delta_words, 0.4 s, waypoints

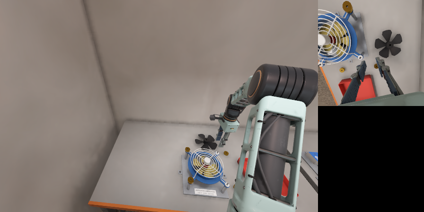R 364 625 510, 0 100 0, 0 0 100, 37. Base. Camera 1575, 0 58 81, 100 0 0

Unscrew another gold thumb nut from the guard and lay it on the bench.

R left 113 up 31 near 15 cw 50 B500500500
